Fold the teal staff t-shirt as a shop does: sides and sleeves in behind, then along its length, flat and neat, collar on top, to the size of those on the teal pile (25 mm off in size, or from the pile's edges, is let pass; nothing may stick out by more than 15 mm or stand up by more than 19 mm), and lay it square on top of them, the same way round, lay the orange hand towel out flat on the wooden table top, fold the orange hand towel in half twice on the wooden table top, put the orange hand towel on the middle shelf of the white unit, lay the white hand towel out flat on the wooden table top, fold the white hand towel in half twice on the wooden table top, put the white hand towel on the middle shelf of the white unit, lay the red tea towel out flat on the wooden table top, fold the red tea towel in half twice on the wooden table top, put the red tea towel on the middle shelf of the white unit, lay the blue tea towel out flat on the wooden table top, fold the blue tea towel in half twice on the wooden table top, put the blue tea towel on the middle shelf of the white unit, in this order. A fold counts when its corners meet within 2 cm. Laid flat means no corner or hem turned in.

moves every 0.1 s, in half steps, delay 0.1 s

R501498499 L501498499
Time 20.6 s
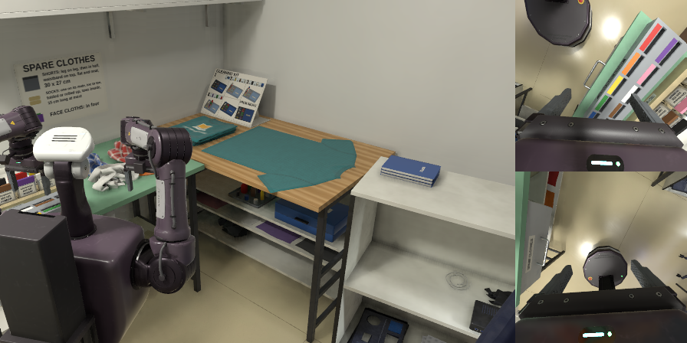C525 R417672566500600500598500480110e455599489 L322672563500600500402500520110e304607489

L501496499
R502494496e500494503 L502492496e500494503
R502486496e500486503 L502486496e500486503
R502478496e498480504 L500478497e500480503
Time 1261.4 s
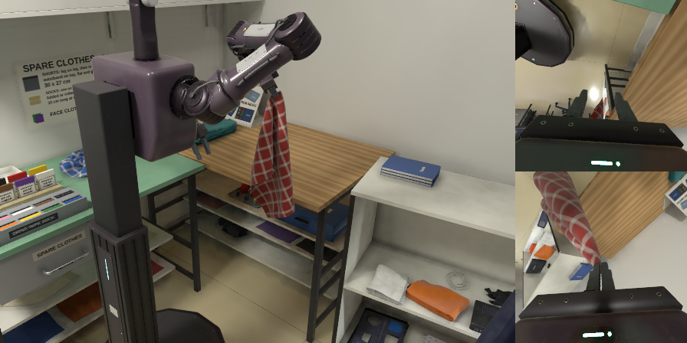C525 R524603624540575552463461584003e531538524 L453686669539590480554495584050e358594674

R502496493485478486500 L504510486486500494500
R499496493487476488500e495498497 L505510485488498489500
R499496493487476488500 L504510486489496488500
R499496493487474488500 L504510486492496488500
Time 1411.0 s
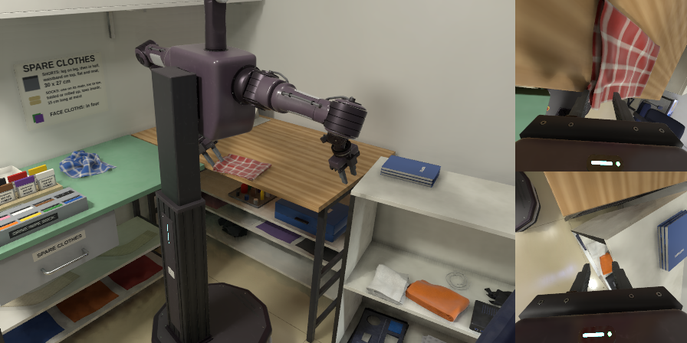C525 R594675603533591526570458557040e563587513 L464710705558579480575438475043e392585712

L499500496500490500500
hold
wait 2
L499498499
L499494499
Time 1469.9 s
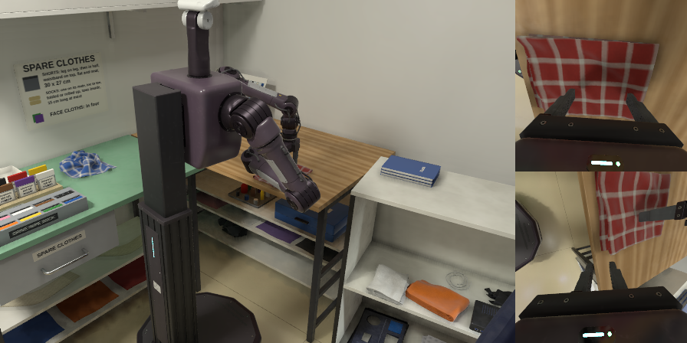C525 R530700643538583541556444561030e553658553 L546708692500600500562500578096e478608688

R486496475510504491500 L503508497
R483500478507504493500 L500508497
R484500476506504492503 L497508497
R484498476506502492500 L497506497
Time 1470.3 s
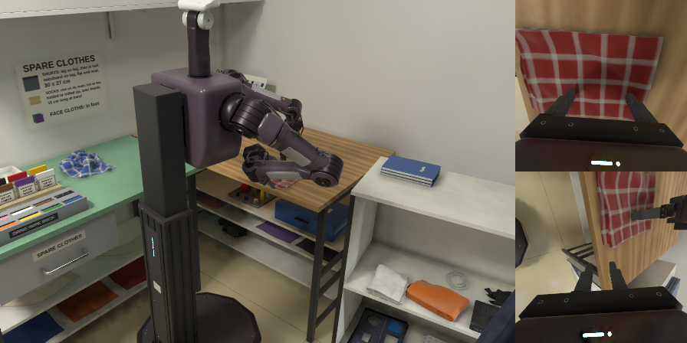C525 R528700638545577546553436555030e567638568 L547710691500600500562500578096e479609687

R487500477506502492500e517426576 L500506497
R490500477508504491500e505436560 L500506497
R493500477508504491500e502450536 L499506499
R491502478507504493500e503470513 L497504497
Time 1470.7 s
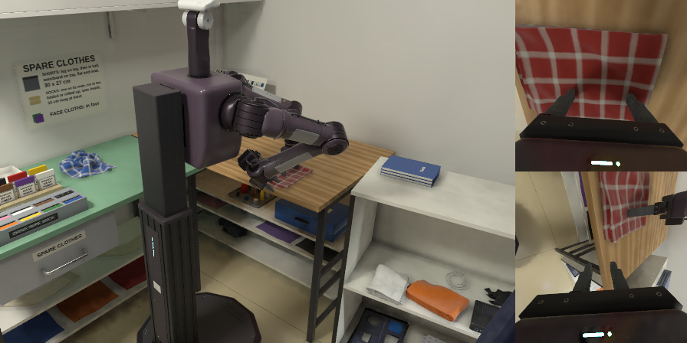C525 R527700633551570550549429550033e569621584 L547712691500600500562500578096e480610686

R493502480507504493500e504482502 L499504496
R494502481507506493500e501494501 L499504496
R497504484509506492503e497502505
R498506486508504491500e495506510 L497502500
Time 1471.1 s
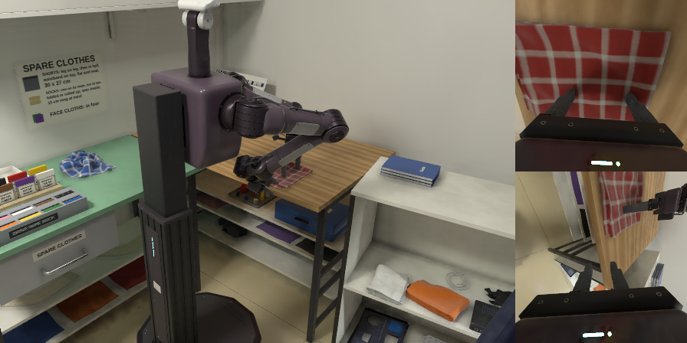C525 R526701630556565552547424544033e568618587 L548713691500600500563500578096e480611685

R499504490506504492500e492508509
R499504493506502495500e493506507 L497500500
R498502494506502495500e497506505
hold
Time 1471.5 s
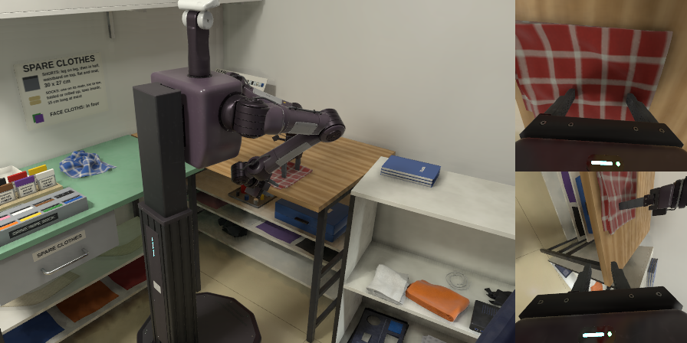C525 R526702628561558554543418538036e566619591 L548714691500600500562500578096e480611685

R499500499
hold
hold
hold
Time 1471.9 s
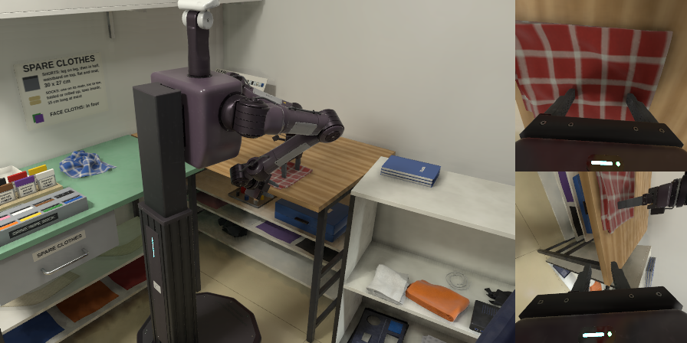C525 R526702628561557554543418538036e566620591 L548714691500600500562500578096e480611685

hold
hold
L494498500
hold
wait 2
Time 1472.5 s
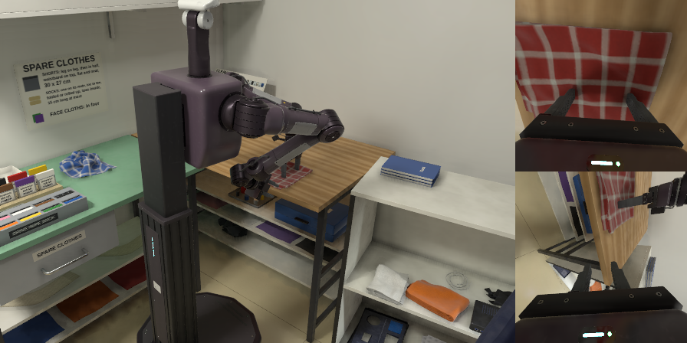C525 R526702628561557554543418538036e566620591 L547713691500600500562500578096e480611685

L496500493
L497500484
L496498477
L496498471
L496498471
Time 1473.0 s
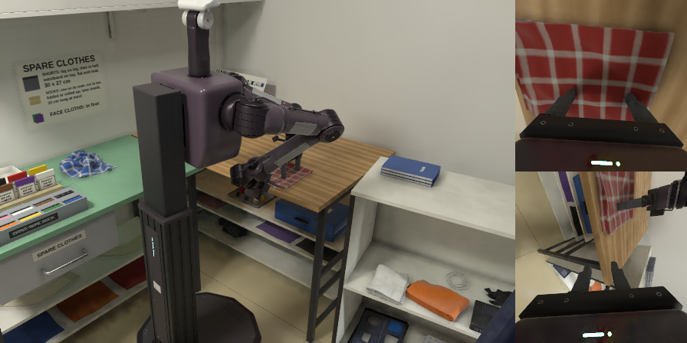C525 R526702628561557554543418538036e566620591 L547714687500600500562500578096e480611686

L496498471
L496498474
L496498474
L495500473
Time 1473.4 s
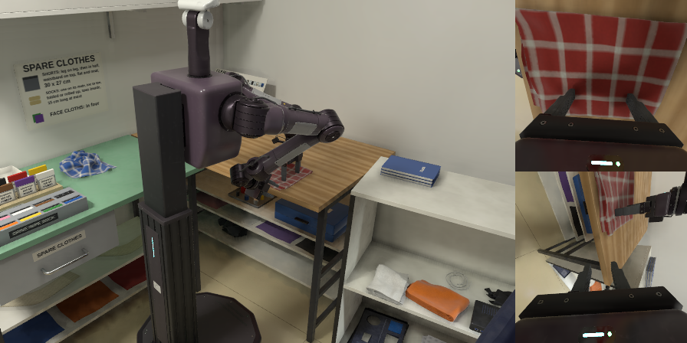C525 R526702628561557554543418538036e566620591 L547713682500600500562500578096e480611685

L496500474
L496498474
L496498474
L497498476e509498492
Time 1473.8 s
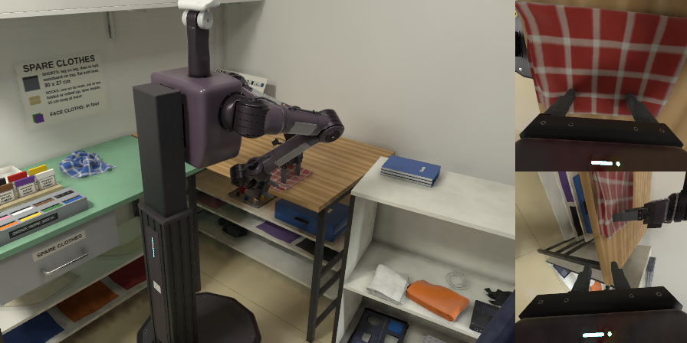C525 R526702628561557554543418538036e566620591 L547713676500600500562500578096e480611685

L496498477e507498493
L497498479e505500493
L496500480
L495500483
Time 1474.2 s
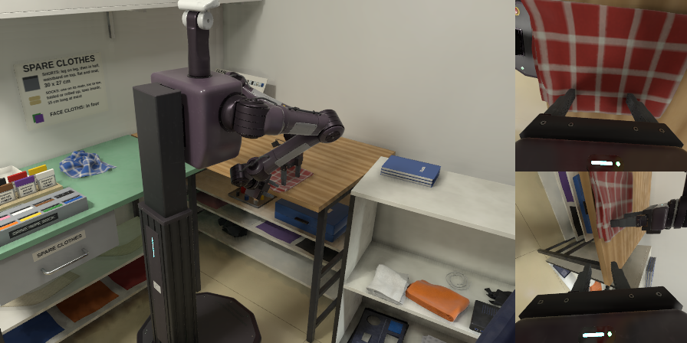C525 R526702628561557554543418538036e566620591 L546713671500600500562500578096e481611684

L497500487
L496498493
hold
hold
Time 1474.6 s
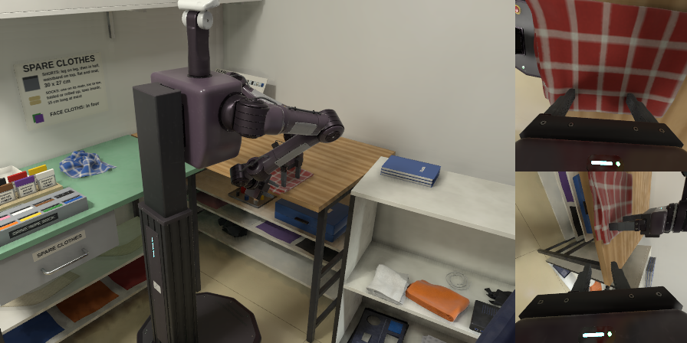C525 R526702628561557554543418538036e566620591 L546713669500600500562500578096e481611684

hold
L497496500
L497492500
L499488499
L499484499500500500497
L497482500500500500497
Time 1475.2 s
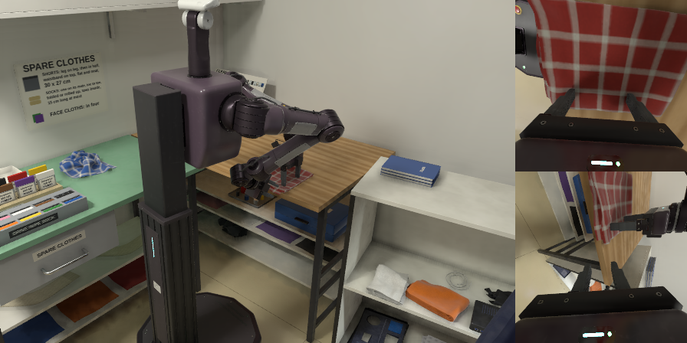C525 R526702628561557554543418538036e566620591 L546712669500600500562500578096e481610685

L496480501
L491480502497500497500
L487478503496500496500
L480476504496500496489
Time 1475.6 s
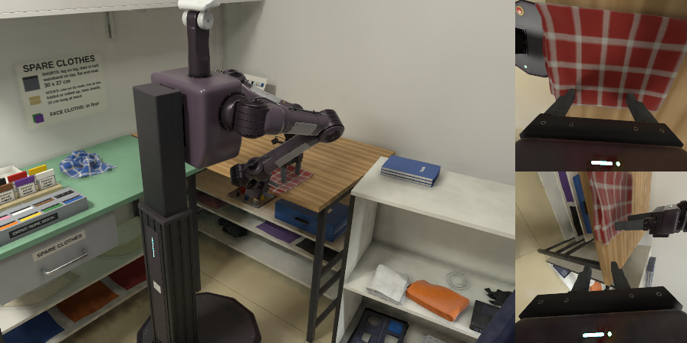C525 R526702627561557554543418538036e566620591 L545707670502600498562500578093e478607688

L473476508496500496482
L467476511496500493500
L461474513496500493494
L455472516496500496500
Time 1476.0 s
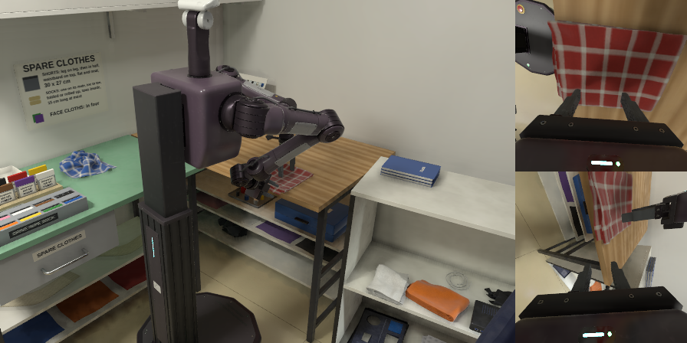C525 R526702628561557554543418538036e566620591 L539703672506600496562499578070e468605697

L452472516496500496494e448482535
L448472517496500496500e443478532
L444472518495500497497
L452474516
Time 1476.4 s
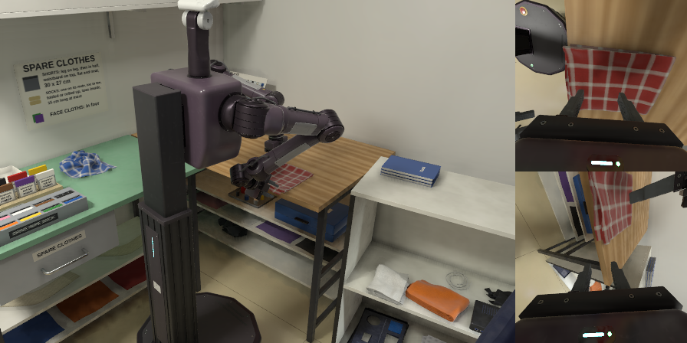C525 R526702628561557554543418538036e566620591 L527696676510599492562500578060e455600704

L465482512497500497500
L481490506
hold
hold
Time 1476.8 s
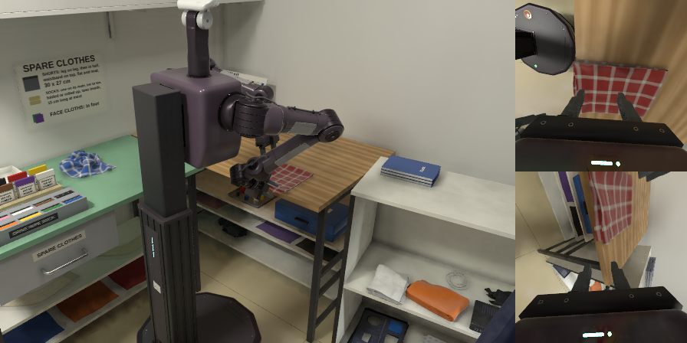C525 R526702628561557554543418538036e566620591 L522693678512599491562500578060e449599707

hold
hold
hold
B496501502
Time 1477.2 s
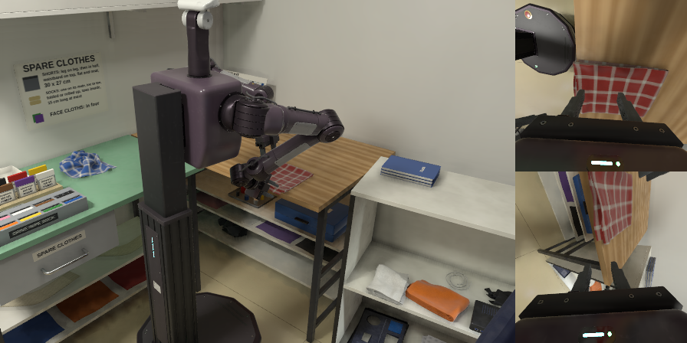C525 R526702628561557554543418538036e566620591 L522693678511599491562500578060e449599707

B485503509
B470505517
B456507524
B449508528
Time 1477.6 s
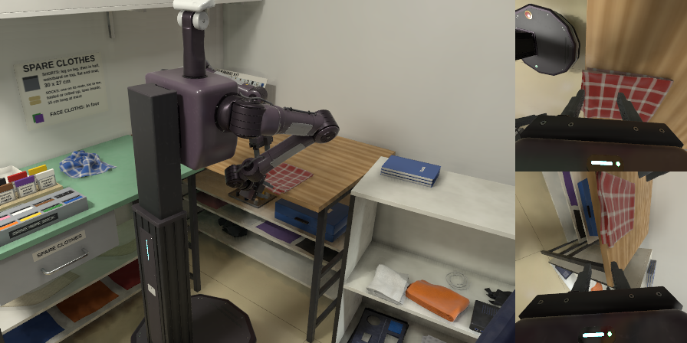C525 R515703625558558557541418540036e555620590 L509694675511599492559500581060e433599700

B448508529
B453508526
B464506521
B479503513
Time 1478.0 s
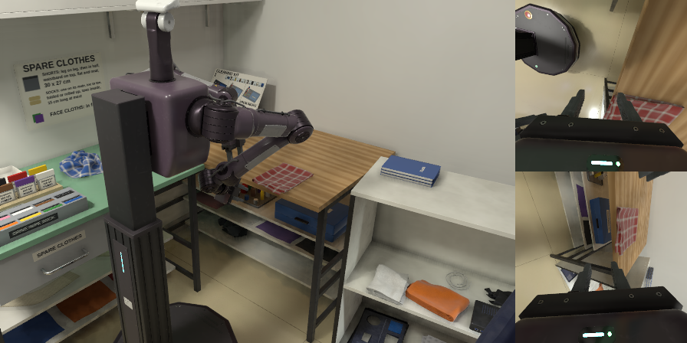C525 R493702617554557562537418543036e538620585 L483693666513599493552499585060e407599686

hold
hold
hold
hold
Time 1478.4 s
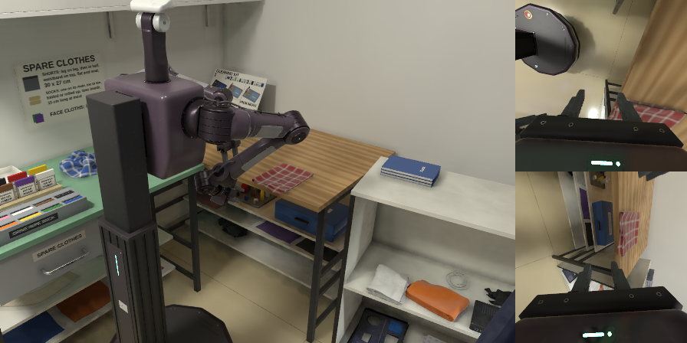C525 R493703617554558562538418544036e537620585 L483694667512599493551500586060e405600685

hold
hold
hold
hold
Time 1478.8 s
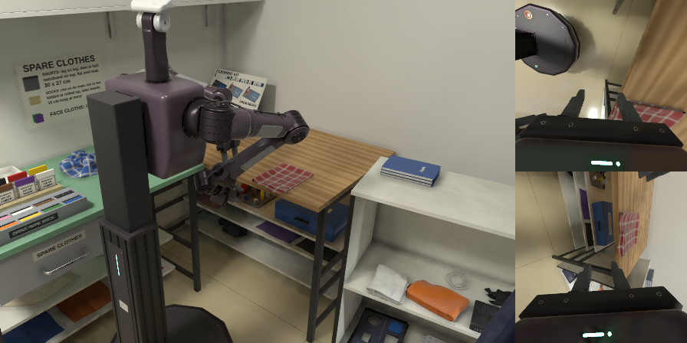C525 R492702616553557562537418544036e536620585 L481693666513599493551500586060e405599685

hold
hold
Re505504490
Re514514474
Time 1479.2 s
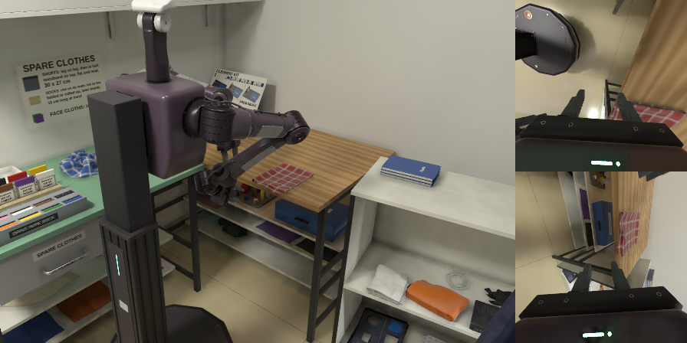C525 R492702617554557562537418543036e537620585 L482693666512599493551500586060e405599685

Re521522460
Re521526455
Re515530457
R499500499e510534459
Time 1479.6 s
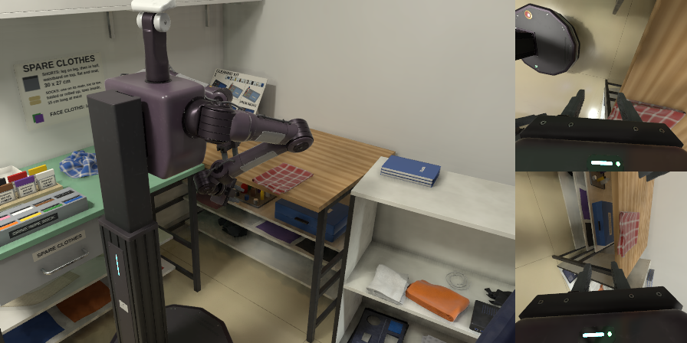C525 R492702617553557562537418544036e540626576 L482693666512599493551500586060e405599685

Re507534459
Re504534459
Re500538460
Re495540464
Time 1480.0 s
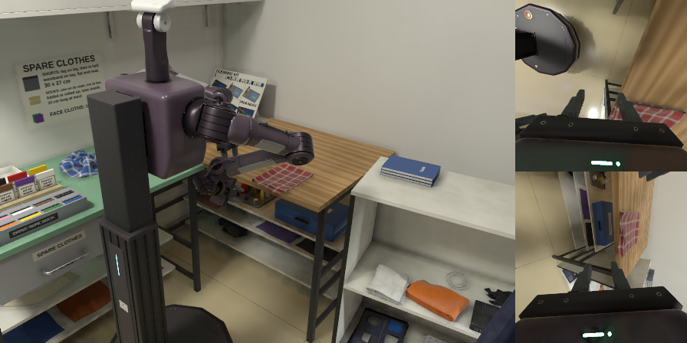C525 R492702617554557562538418544036e541634567 L482693666512599493551500586060e405599685

Re492540464
Re489540464
Re484542464
Re479544465
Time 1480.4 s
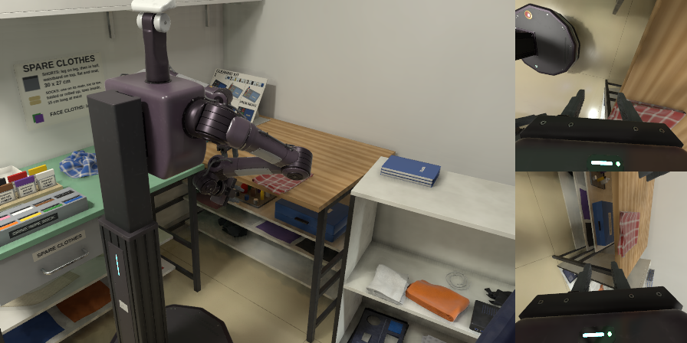C525 R492702617553558562538418544036e538644559 L482693666512599493551500586060e405599685

Re475544463
Re472544463
Re470544463
Re468540464
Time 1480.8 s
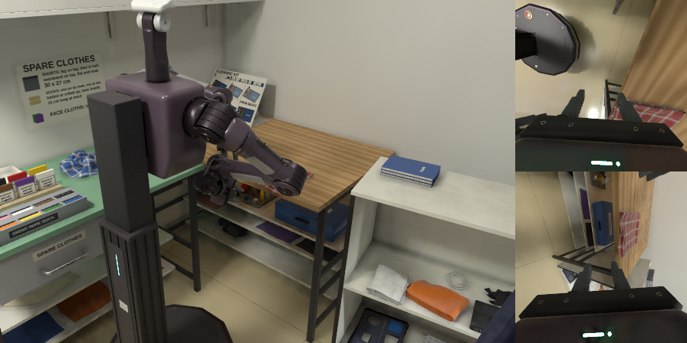C525 R492702617553558562538418544036e532654550 L482693666512599493551500586060e405599685

hold
hold
hold
R507502502503502497500
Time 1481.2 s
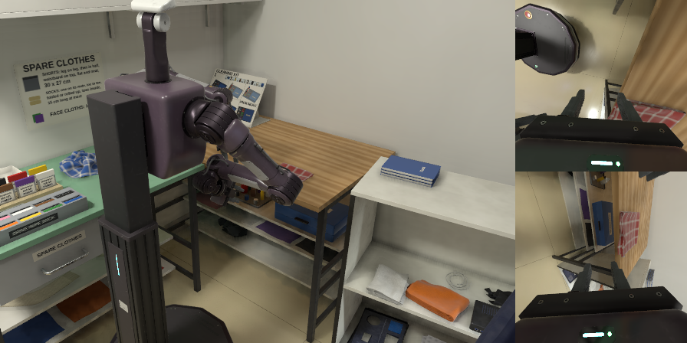C525 R493702617554557562537418543036e530656548 L482693666512599493551500586060e405599685

R518504503507504493500
R531508505512506489500e515480526
R539510508513506488500e520472538
R541512510514508485500e520466547
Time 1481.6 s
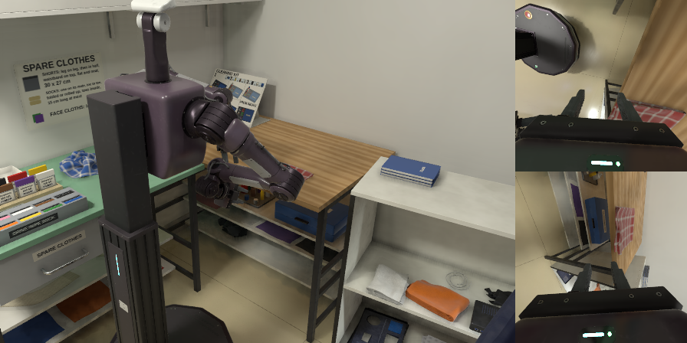C525 R500705618561547564532412534036e532653553 L482693666512599493551500586060e405599685

R541514510514510485500e519462555
R542514511514508485500e515460559
R542514511515508487500e508464554
R540512512515508487500e501470550
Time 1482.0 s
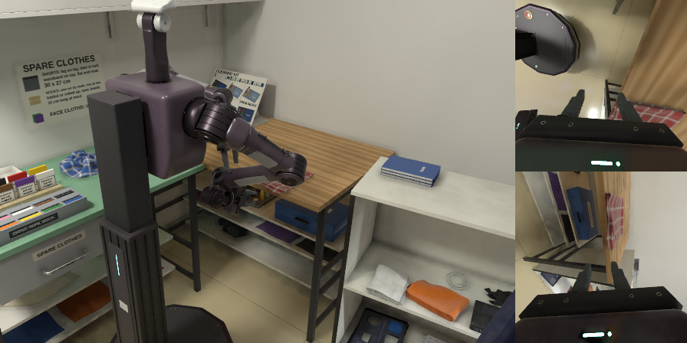C525 R508708621569534564525406523036e535645564 L482693666512599493551500586060e405599685

R539512514512508487500e497476545
R537514515512508487500e492484539
R537514515511506488500e488492532
R539514516511506488500e487494528
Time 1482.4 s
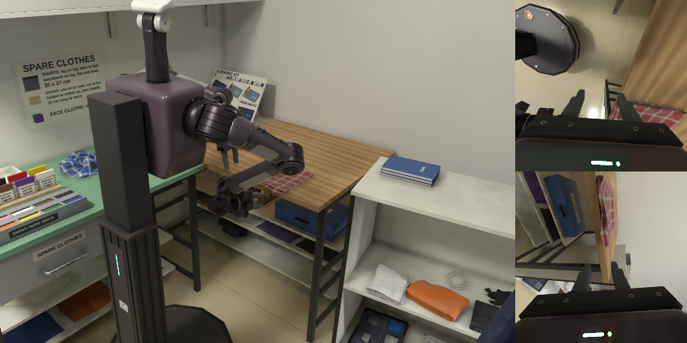C525 R517711624575520563516402513036e534642573 L482693666512599493551500586060e405599685

R536514516509506486500e484498527
R528512513508506491500
R519508510506504495500
R510502505
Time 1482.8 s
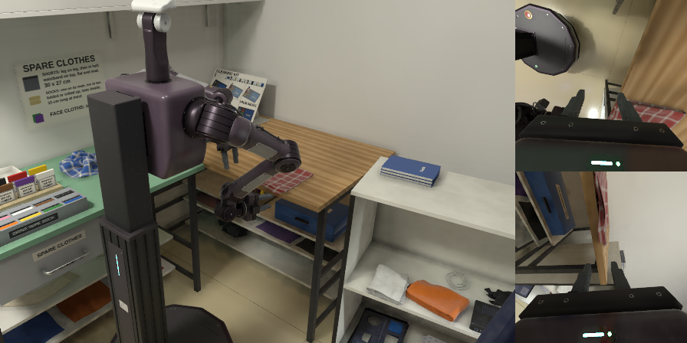C525 R524714628579510561509401506036e531642577 L482693666512599493551500586060e405599685

hold
hold
hold
R488496492496498504500
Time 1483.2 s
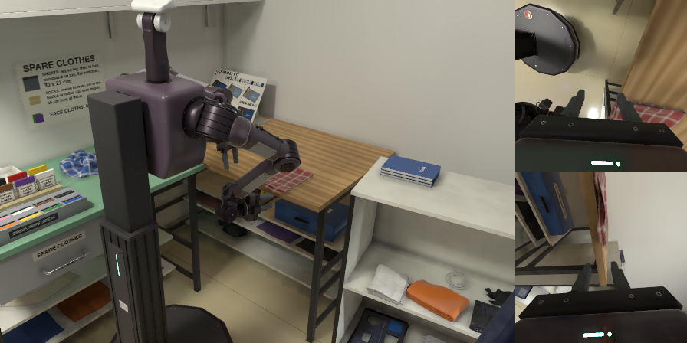C525 R524714628579510561509401506036e531642577 L482693666512599493551500586060e405599685

R474492483491496508497
R463486474488494513500
R454482469485492516500
R450480467483492517500
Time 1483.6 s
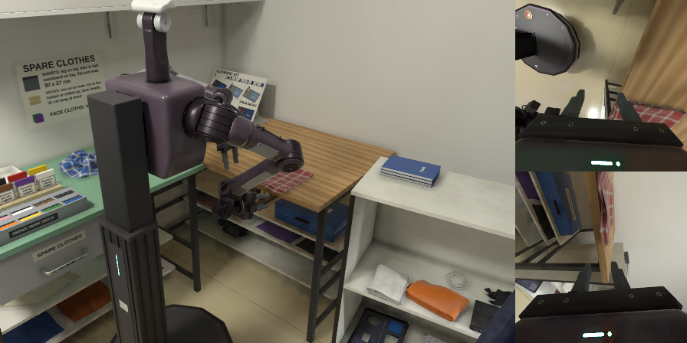C525 R517711623574524563518403516033e535640573 L482693666512599493551500586060e405599685

R450480467483492517495
R450480467483490517500
R448480466483490517497
R450480467485492519500
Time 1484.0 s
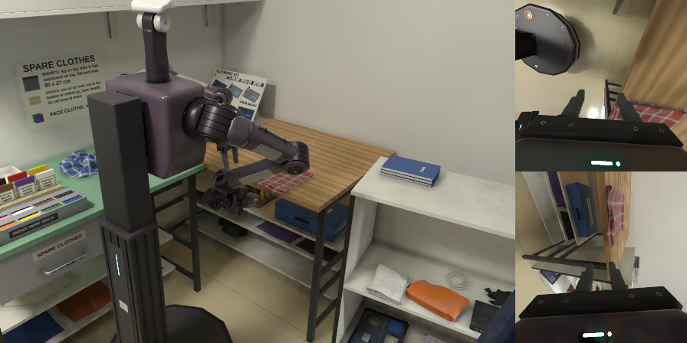C525 R504706615564544563531410532025e539639565 L482693666512599493551500586060e405599685

R451482469485492519500
R460484474486494515500
R470488481490494509500
R484494491
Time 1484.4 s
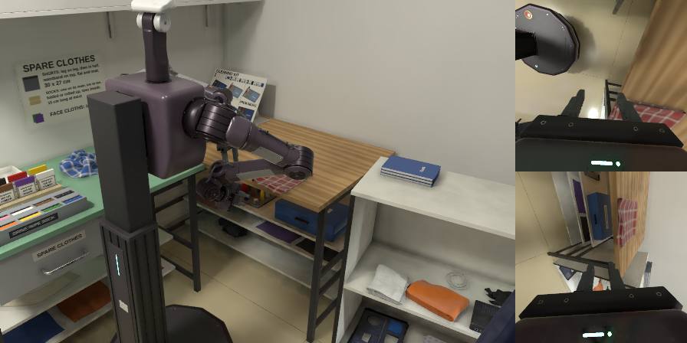C525 R496703610556556561538417541025e540640559 L482693666512599493551500586060e405599685

hold
hold
hold
R499500499
R495504497497502503500
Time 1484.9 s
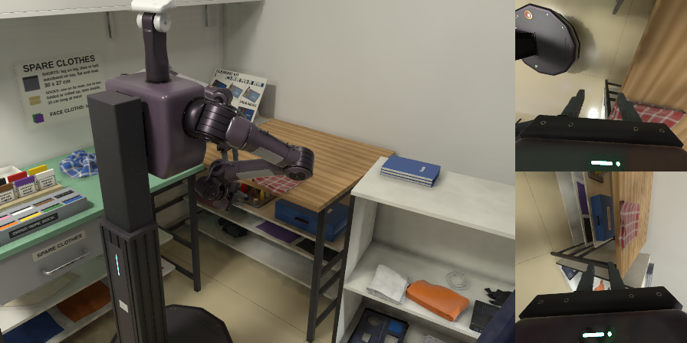C525 R496704610556556561537417541025e540640559 L482693666512599493551500586060e405599685

R485510492494502505500
R474518489490502509500
R462526488486502515500
R451532487482500519500e489520488
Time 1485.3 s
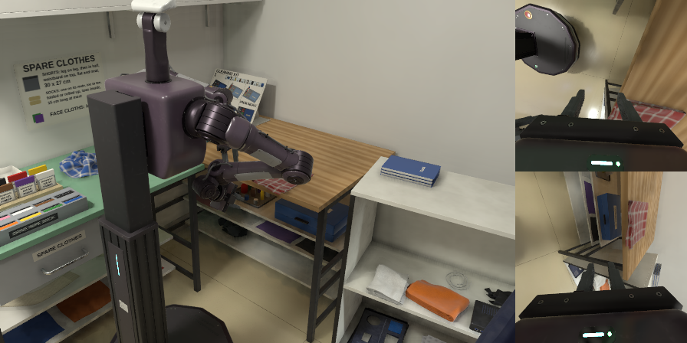C525 R491708608553564556544423547025e539644556 L482693666512599493551500586060e405599685

R437536486479500524500e487524485
R424538487478498530500e483530478
R413534489480496534500e478534472
R403528496481492539500e474534467
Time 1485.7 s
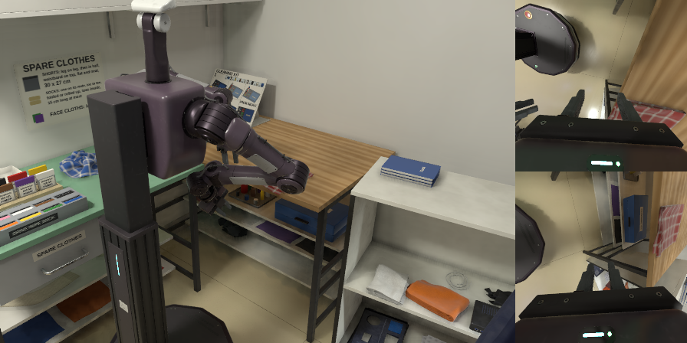C525 R472716606533584543559446560025e534651551 L482693666512599493551500586060e405599685

R395518505486490542500e471534461
R394508516493490546500e470536457
R400496529501488547500e466534450
R411484544510490545500e462532445
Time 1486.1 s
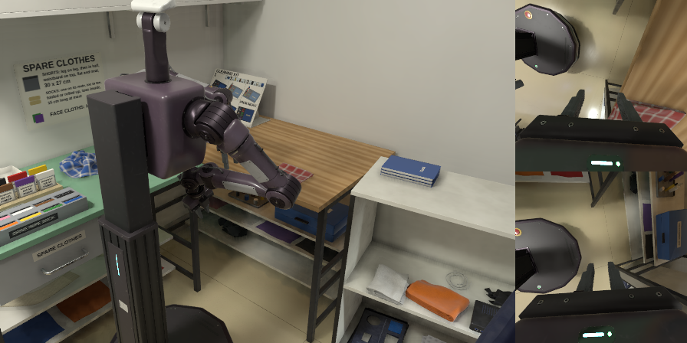C525 R450718611500591540568471567025e526660542 L482693666512599493551500586060e405599685

R430472557520492541500e460528442
R456466565528496534500e458524438
R490462570534502523500e456520435
R521464569540508512500e453516435
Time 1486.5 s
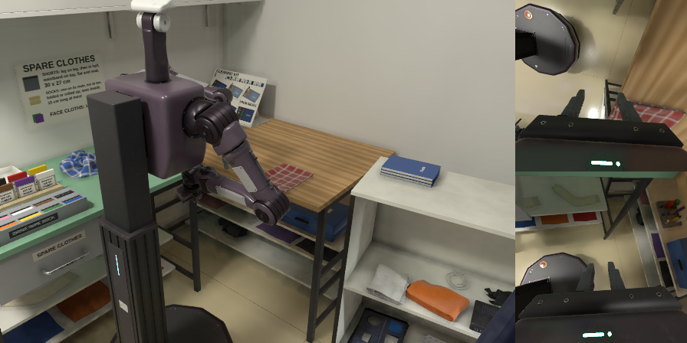C525 R443710626480579558574473562025e516666529 L482693666512599493551500586060e405599685

R553468560541514501500e453510435
R581474546538520488500e451504436
R602480527535524477500e451500439
R617488506529526466500e453496440
